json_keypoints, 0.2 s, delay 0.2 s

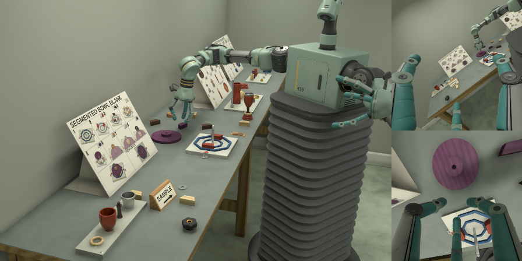R 444 -427 121, 13 -5 -99, -94 31 -14, 45, tips 0 -31 147, 26 15 146, -26 15 147. L 346 333 395, 40 -92 -7, -92 -39 -5, 142, tips 0 82 147, 71 -41 147, -71 -41 147. Base. Camera 1413 1095 778, -53 -77 -37, -83 56 1
{"right": {"points": [428.1, -421.0, 239.7, 474.8, -437.2, 125.5, 413.6, -416.9, 116.2], "thumb": [0.0, -30.9, 147.0], "index": [26.4, 15.1, 146.4], "middle": [-26.3, 15.3, 146.7]}, "left": {"points": [298.5, 443.1, 403.7, 271.8, 301.3, 390.9, 420.6, 365.2, 399.7], "thumb": [0.0, 82.0, 146.6], "index": [71.1, -41.0, 146.5], "middle": [-71.1, -41.0, 146.5]}, "base": [0.0, 0.0, 0.000]}

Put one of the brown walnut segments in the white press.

{"right": {"points": [428.8, -443.2, 238.1, 475.7, -463.8, 124.2, 412.4, -437.2, 114.4], "thumb": [0.0, -32.9, 147.0], "index": [28.4, 16.1, 146.4], "middle": [-28.3, 16.3, 146.7]}, "left": {"points": [300.0, 444.1, 403.0, 273.3, 302.3, 390.5, 422.0, 366.2, 398.9]}, "base": [0.0, -0.1, 0.000]}
